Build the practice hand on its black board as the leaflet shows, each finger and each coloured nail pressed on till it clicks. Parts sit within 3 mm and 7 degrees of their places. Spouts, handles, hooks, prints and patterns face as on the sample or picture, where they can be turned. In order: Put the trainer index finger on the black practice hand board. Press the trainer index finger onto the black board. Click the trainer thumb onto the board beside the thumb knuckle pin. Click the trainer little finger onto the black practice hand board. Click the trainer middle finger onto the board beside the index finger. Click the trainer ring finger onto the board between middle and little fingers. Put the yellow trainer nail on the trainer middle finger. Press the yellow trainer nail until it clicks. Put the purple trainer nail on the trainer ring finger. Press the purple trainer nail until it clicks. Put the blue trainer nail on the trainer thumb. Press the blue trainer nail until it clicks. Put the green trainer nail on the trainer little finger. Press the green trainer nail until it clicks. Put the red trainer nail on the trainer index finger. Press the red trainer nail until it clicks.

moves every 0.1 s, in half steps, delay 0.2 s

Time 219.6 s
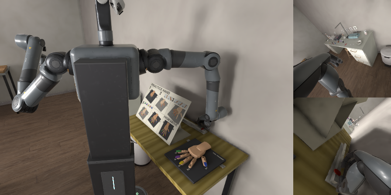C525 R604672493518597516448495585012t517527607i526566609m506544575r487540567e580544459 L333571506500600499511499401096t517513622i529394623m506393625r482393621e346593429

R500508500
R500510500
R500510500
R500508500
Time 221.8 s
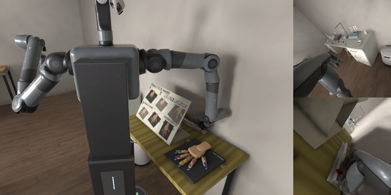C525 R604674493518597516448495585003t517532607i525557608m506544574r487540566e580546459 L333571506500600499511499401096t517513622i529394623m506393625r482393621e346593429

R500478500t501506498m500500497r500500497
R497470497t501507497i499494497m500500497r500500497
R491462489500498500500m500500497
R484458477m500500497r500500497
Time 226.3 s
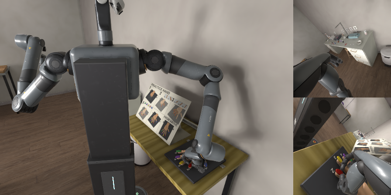C525 R560673408515597519433495574003t516532608i525557609m506545563r486543557e579560439 L333571506500600499511499401096t517513622i529394623m506393625r482393621e346593429

Rt504515493i499486492
hold
R500506500
R500504500
R500502500
hold
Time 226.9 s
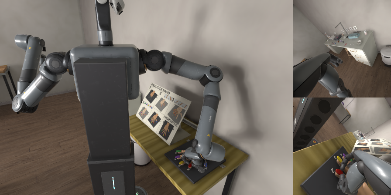C525 R560673408515597519433496574003t516532608i525557609m506545563r486543557e579560439 L333571506500600499511499401096t517513622i529394623m506393625r482393621e346593429

hold
R502504501
hold
R501504502
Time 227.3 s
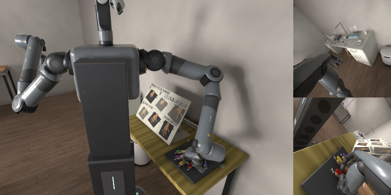C525 R560673408515597519433495574003t516532608i525557609m506545563r486543557e579560439 L333571506500600499511499401096t517513622i529394623m506393625r482393621e346593429

hold
R499502504
hold
R498504501
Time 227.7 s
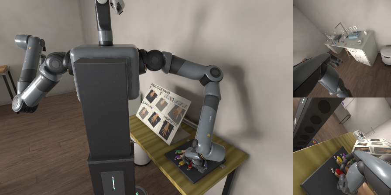C525 R560673409515597519433495574003t517532608i525557609m506545563r486543557e579559439 L333571506500600499511499401096t517513622i529394623m506393625r482393621e346593429

Rt503514494i499488493
R499502496t503510495i500492495
Rt502508496i499493496
R501502496t503509496
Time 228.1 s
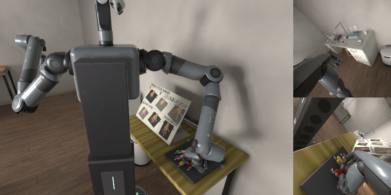C525 R560674409515597520433495574003t517532608i525557609m506545563r486543557e578560439 L333571506500600499511499401096t517513622i529394623m506393625r482393621e346593429

R503504497t503510496i499491495
R504504499t503511495i499489494
R504504501t503512494i499488493
Rt503514494i499487492
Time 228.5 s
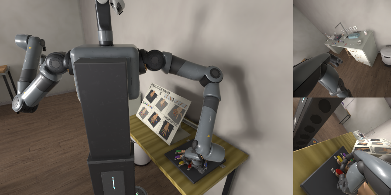C525 R560674409515597520433495574002t517532608i525557610m506545563r486543557e578560439 L333571506500600499511499401096t517513622i529394623m506393625r482393621e346593429

R502504501t504515493i499486491
hold
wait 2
R500500500t502508497i500492496
R500496500t500501500i500499500
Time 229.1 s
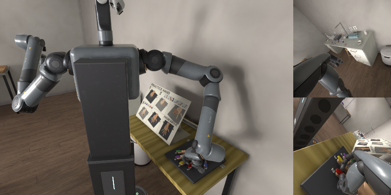C525 R560674409515597519433495574002t517532608i525557609m506545563r486543557e578560439 L333571506500600499511499401096t517513622i529394623m506393625r482393621e346593429

R502494501t500499500i500501500
R502494499t500498500i500502500
Rt500497500i500503500
R500498500t500496500i500503500
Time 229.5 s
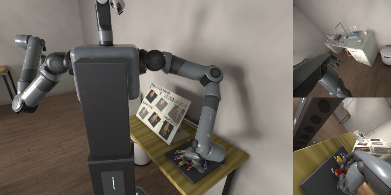C525 R560674409515597520433495574003t517532608i525558610m506545563r486543557e579559439 L333571506500600499511499401096t517513622i529394623m506393625r482393621e346593429

Rt500494500i501508500m500499505r500499504
Rt501497499m500500506r500499505
Ri500505499m500501507r500499505
Rm500500506r500499505
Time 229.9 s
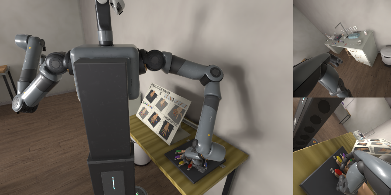C525 R560673409515597520433495574011t517527608i525563610m506544565r487542558e579559439 L333571506500600499511499401096t517513622i529394623m506393625r482393621e346593429

R500496500m500499505r500499505
R498490501499500502500m500499504r500499504
R494490507496498515500
R490494514492496529500r500500501
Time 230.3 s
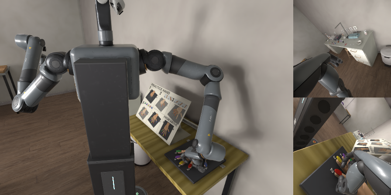C525 R560673409515597520433495574012t518527607i526566609m506544573r487541565e579558439 L333571506500600499511499401096t517513622i529394623m506393625r482393621e346593429

R489500516491496533500
R490506514491498531500
R493508509494498521500
R497506503
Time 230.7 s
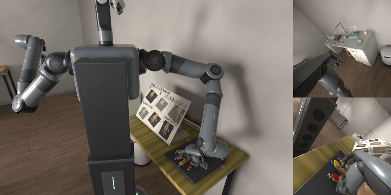C525 R557672411495599514433486573012t518527607i526566609m506544574r487540566e579558442 L333571506500600499511499401096t517513622i529394623m506393625r482393621e346593429

R498506499
R498508499
R500508500
R502508501
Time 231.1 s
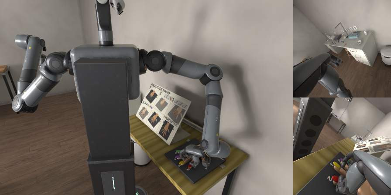C525 R556673412488599512433483573012t518527607i526566609m506544574r487540566e579559442 L333571506500600499511499401096t517513622i529394623m506393625r482393621e346593429

R501510502502500501500
R499514502t499498502
R499518502
R499522504
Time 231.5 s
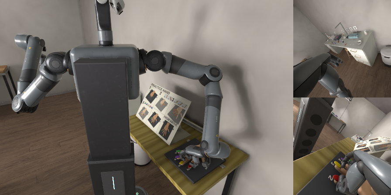C525 R557674412489599512433483573010t518529605i526566609m506544574r487540566e579560441 L333571506500600499511499401096t517513622i529394623m506393625r482393621e346593429

R499524504t500495505
R498526506t500494506
Rt500492507
Rt500491508
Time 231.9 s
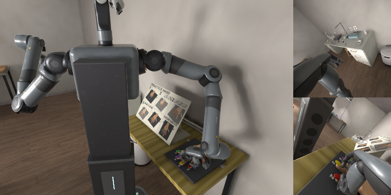C525 R557675411489599511433484573008t517531603i526566609m506544574r487540566e578561441 L333572506501600499511499401096t517513622i529394623m506393625r482393621e346593429

Rt500490508
Rt500488509
Rt501487509
R498516508t501486509
R498506508t501485509
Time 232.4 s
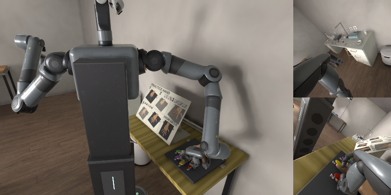C525 R557675411490599511433485573008t517531604i526566609m506544574r487540566e579560441 L332572506501600499511499401096t517513622i529394623m506393625r482393621e346593429

R498484506t501486508
R499460502
R500430500501500498500t500495502e511442520
R498412501497500495500t499507496
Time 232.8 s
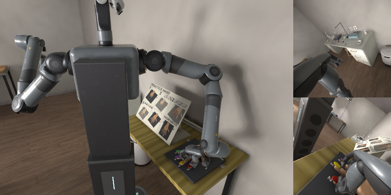C525 R556672412489599512433484573020t518519612i526566609m506544574r487540566e580556442 L333571506500600499511499401096t517513622i529394623m506393625r482393621e346593429

R496416505492502491500t499509495
R496426505486500490500t499508495
R497436503486500490500
R499446502490500491500t500502499
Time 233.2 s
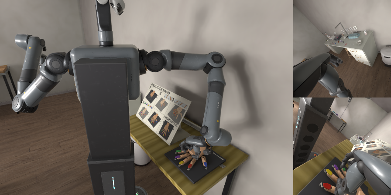C525 R556654412494600507433491574015t517523609i526566609m506544574r487540566e581537447 L333571506500600499511499401096t517513622i529394623m506393625r482393621e345593429

R500462500493500494500
R500476500
R500488500
R500496500
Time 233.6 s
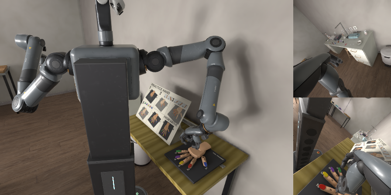C525 R556644412501600500433501574012t517526608i526566609m506544574r487540566e579525449 L333571506500600499511499401096t517513622i529394623m506393625r482393621e346593429

hold
hold
hold
hold
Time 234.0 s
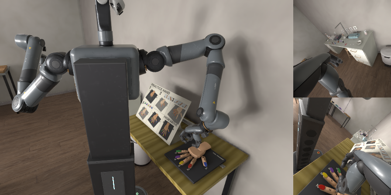C525 R556643412500600500433500574012t517526608i526566609m506544574r487540566e579524449 L333571506500600499511499401096t517513622i529394623m506393625r482393621e346593429

hold
hold
hold
hold
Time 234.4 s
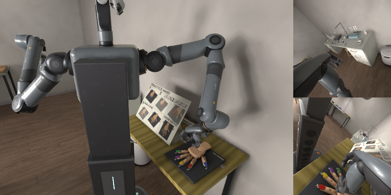C525 R556643412500600500433500574012t517526608i526566609m506544574r487540566e579524449 L333571506500600499511499401096t517513622i529394623m506393625r482393621e346593429

hold
hold
hold
hold
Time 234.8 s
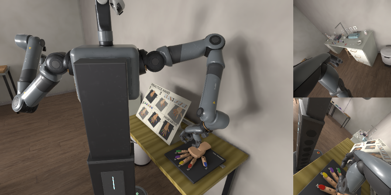C525 R556643412500600500433500574012t517526608i526566609m506544574r487540566e579524449 L333571506500600499511499401096t517513622i529394623m506393625r482393621e346593429

done
